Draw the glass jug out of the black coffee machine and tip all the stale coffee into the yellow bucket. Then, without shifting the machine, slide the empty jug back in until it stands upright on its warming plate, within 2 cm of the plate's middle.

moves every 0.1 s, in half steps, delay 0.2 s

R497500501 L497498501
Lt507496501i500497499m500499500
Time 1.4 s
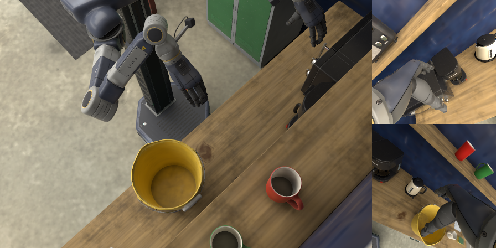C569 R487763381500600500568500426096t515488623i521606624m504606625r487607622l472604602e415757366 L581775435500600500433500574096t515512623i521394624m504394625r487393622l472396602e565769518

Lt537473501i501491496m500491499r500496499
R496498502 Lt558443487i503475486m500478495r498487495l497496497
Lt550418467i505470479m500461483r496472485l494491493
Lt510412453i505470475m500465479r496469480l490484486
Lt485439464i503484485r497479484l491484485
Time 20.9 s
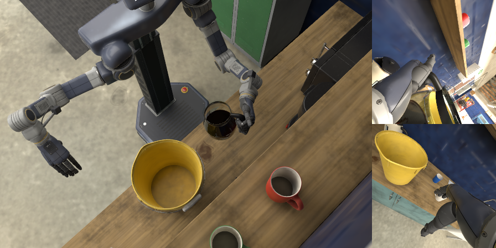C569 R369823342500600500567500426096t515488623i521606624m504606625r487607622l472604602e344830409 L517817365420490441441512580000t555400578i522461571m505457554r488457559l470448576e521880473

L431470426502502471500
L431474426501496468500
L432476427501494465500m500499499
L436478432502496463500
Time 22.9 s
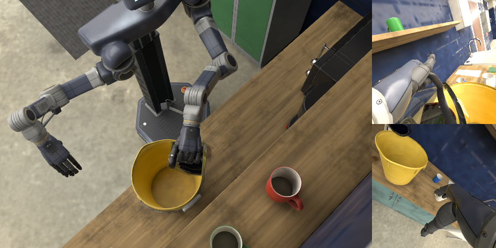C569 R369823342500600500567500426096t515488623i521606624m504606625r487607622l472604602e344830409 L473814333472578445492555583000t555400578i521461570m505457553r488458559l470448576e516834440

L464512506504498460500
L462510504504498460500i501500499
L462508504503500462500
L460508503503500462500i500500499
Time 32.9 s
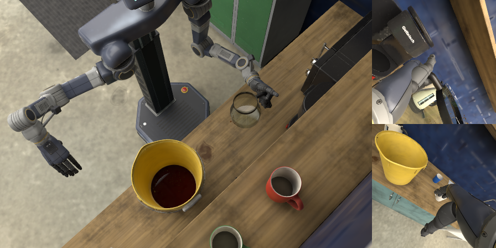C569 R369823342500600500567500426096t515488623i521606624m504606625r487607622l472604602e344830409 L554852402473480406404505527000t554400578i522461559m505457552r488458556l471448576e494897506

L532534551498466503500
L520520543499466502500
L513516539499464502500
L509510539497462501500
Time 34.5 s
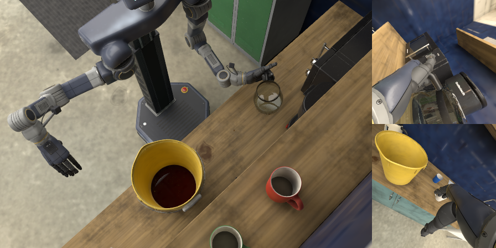C569 R369823342500600500567500426096t515488623i521606624m504606625r487607622l472604602e344830409 L574868438572477434433503426000t554400578i522461559m505457552r488458556l471448576e485897517

L511504528499470502500
L509502520499480502500
L506500513497488501500
hold
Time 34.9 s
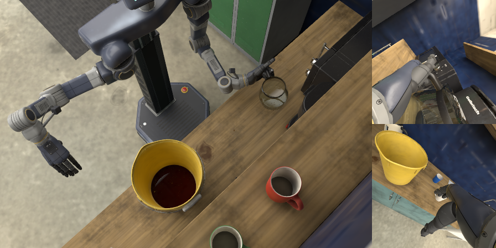C569 R369823342500600500567500426096t515488623i521606624m504606625r487607622l472604602e344830409 L577869444585477453452503412000t554400578i522461559m505457552r488458556l471448576e490898512

L500498504
hold
hold
hold
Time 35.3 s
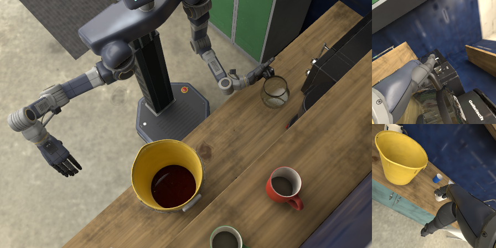C569 R369823342500600500567500426096t515488623i521606624m504606625r487607622l472604602e344830409 L577869445587477456455502411000t554400578i522461559m505457552r488458556l471448576e491898511

hold
hold
L501498503
hold
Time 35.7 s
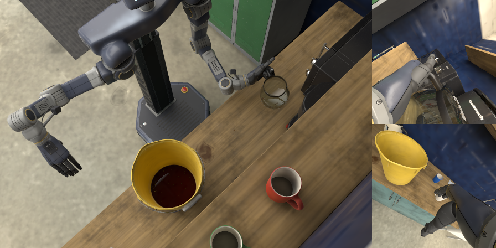C569 R369823342500600500567500426096t515488623i521606624m504606625r487607622l472604602e344830409 L577869445587477456455502411000t554400578i522461559m505457552r488458556l471448576e491898511

L499498502497498501500
hold
hold
L501498503
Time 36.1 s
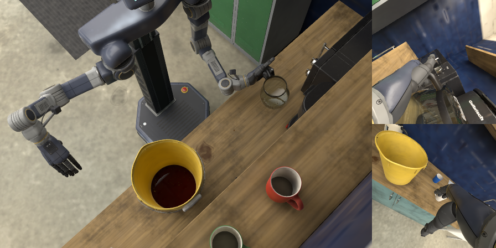C569 R369823342500600500567500426096t515488623i521606624m504606625r487607622l472604602e344830409 L577869445587477457456502410000t554400578i522461559m505457552r488458556l471448576e492898510

hold
hold
hold
L510502499498500503500
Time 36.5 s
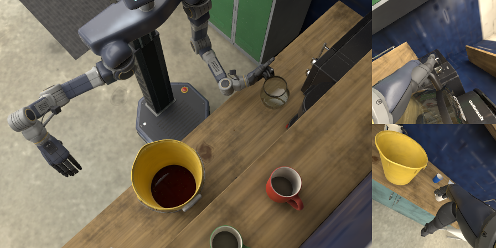C569 R369823342500600500567500426096t515488623i521606624m504606625r487607622l472604602e344830409 L577870445587477457456502410000t554400578i522461559m505457552r488458556l471448576e492898510

L521508492497498508500
L538514484497494512500
L550520477496492514500
L556518467496492514500
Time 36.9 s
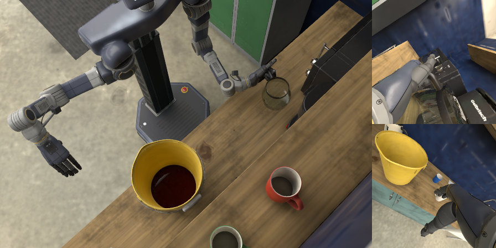C569 R369823342500600500567500426096t515488623i521606624m504606625r487607622l472604602e344830409 L581871443588480458457500410000t554400578i522461559m505457552r488458556l471448576e493897508

L556514459497494512500
L555506454
L552502450
L552500447
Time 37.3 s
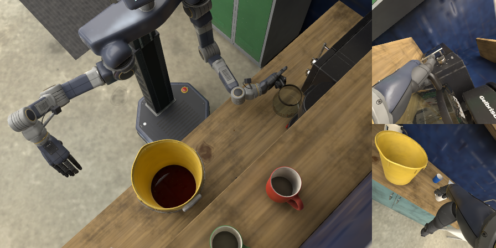C569 R369823342500600500567500426096t515488623i521606624m504606625r487607622l472604602e344830409 L593875435592487463462495408000t554400578i522461559m505457552r488458556l471448576e502895497

L552500447
L551498449
L549498452
L541500457
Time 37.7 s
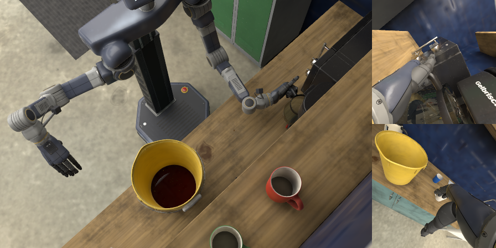C569 R369823342500600500567500426096t515488623i521606624m504606625r487607622l472604602e344830409 L604876423592487463462495408000t554400578i522461559m505457552r488458556l471448576e511890484

L533502466
L525502475
L519502484
L513504491
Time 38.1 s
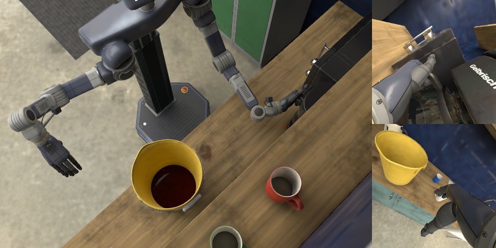C569 R369823342500600500567500426096t515488623i521606624m504606625r487607622l472604602e344830409 L613877413592487463462495408000t554400578i522461559m505457552r488458556l471448576e518882473

L506506494
L501506498
L501502503
L500500504
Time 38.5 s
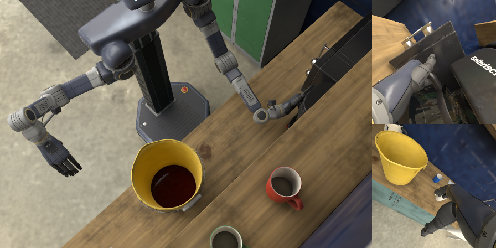C569 R369823342500600500567500426096t515488623i521606624m504606625r487607622l472604602e344830409 L615878411592487463462495408000t554400578i522461559m505457552r488458556l471448576e521878469

hold
hold
hold
Lm501500500
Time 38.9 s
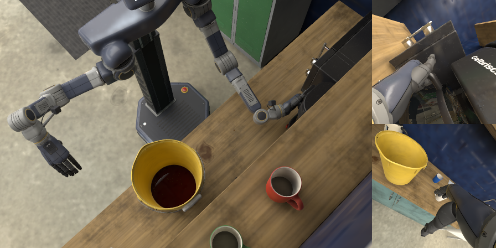C569 R369823342500600500567500426096t515488623i521606624m504606625r487607622l472604602e344830409 L615879411592487463462495408000t554400578i522461559m505457552r488458556l471448576e521877469

Lt502501501i500498512m500502513r500500510l500498504
Lt506502501i500485533m500492539r500488536l499492510
Lt507503502i501461543m499463555r499467546l498486514
L500500504t507503501i502458532m500458543r499465536l498490508
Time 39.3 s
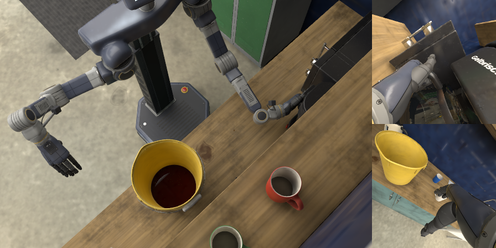C569 R369823342500600500567500426096t515488623i521606624m504606625r487607622l472604602e344830409 L615879411592487463462495408000t555400578i522461561m505459555r488459558l471448577e521877469

Lt505502501i501470514m500467520l498491505
Li500489502m500486504r499489503l499495502
Li500499500m500495501r499495501
hold
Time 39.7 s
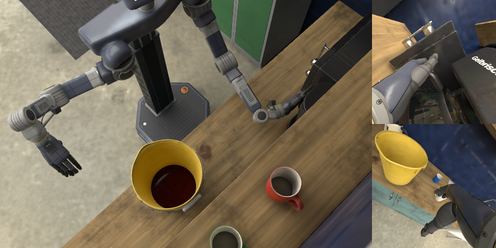C569 R369823342500600500567500426096t515488623i521606624m504606625r487607622l472604602e344830409 L615879411592487463462494408000t564404580i523419605m505420611r487425605l468434590e521877469

L498498503
L497498505m500499500
hold
L499500506
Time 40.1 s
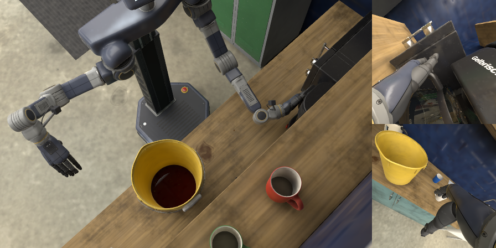C569 R369823342500600500567500426096t515488623i521606624m504606625r487607622l472604602e344830409 L615879411592487463462494408000t564404580i523420605m505417611r487421606l468432591e521878469

L497500508
L495500508
L487500509
L475502513
